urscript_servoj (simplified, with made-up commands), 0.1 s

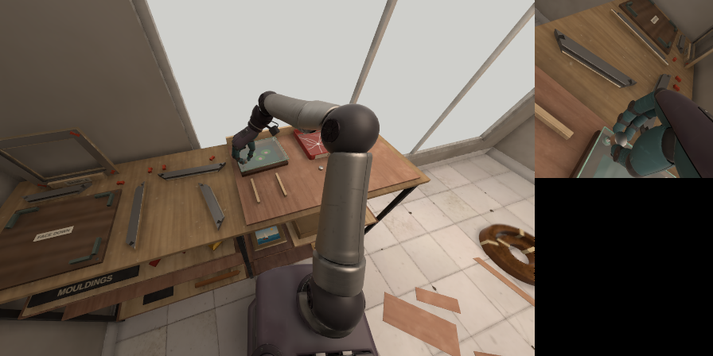R joints 4 41 27 70 20 76 -99, 546 214 98, -1 0 -100, -36 93 0, 11, tips 15 35 124, 24 61 125, 6 60 125, -10 43 56, -22 42 51. Torso joints 588. Base. Camera 20 151 609, 64 -3 -77, -5 -100 0
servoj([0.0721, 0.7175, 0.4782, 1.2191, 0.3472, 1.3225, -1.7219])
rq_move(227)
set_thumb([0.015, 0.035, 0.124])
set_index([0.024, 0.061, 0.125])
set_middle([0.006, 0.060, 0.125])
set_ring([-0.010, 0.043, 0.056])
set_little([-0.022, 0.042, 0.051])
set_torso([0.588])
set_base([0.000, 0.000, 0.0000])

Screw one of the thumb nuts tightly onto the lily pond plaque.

servoj([0.0476, 0.7475, 0.4835, 1.1928, 0.3354, 1.3179, -1.7329])
rq_move(255)
set_thumb([0.018, 0.056, 0.116])
set_index([0.022, 0.050, 0.121])
set_middle([0.005, 0.051, 0.121])
set_little([-0.021, 0.041, 0.052])
set_base([0.000, 0.000, 0.0001])
